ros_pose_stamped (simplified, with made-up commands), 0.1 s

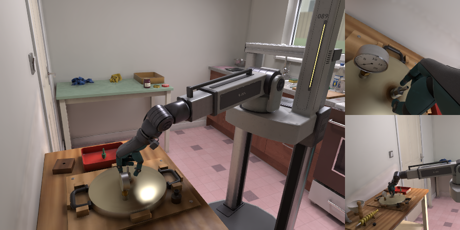R 700 -99 932, -2 0 -100, 76 -65 -1, 16, tips 15 23 122, 15 72 123, 6 36 85, -9 31 76, -18 32 69. Base. Camera 1066 520 1413, -63 -69 -35, -75 67 3
pose: {position: {x: 0.6998, y: -0.0994, z: 0.9316}, orientation: {x: -0.909, y: -0.417, z: 0.008, w: 0.003}}
gripper: {position: 0.0158}
thumb: {thumb_x: 0.0150, thumb_y: 0.0230, thumb_z: 0.1217}
index: {index_x: 0.0154, index_y: 0.0719, index_z: 0.1231}
middle: {middle_x: 0.0063, middle_y: 0.0356, middle_z: 0.0849}
ring: {ring_x: -0.0087, ring_y: 0.0311, ring_z: 0.0759}
little: {little_x: -0.0183, little_y: 0.0319, little_z: 0.0685}
base: {forward: 0.0000, left: 0.0000, turn_left: 0.000}

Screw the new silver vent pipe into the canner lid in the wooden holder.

pose: {position: {x: 0.6995, y: -0.1002, z: 0.9319}, orientation: {x: -0.797, y: -0.604, z: 0.002, w: 0.002}}
gripper: {position: 0.0157}
thumb: {thumb_x: 0.0152, thumb_y: 0.0228, thumb_z: 0.1218}
index: {index_x: 0.0149, index_y: 0.0723, index_z: 0.1232}
middle: {middle_x: 0.0062, middle_y: 0.0364, middle_z: 0.0863}
ring: {ring_x: -0.0087, ring_y: 0.0311, ring_z: 0.0779}
little: {little_x: -0.0176, little_y: 0.0324, little_z: 0.0695}
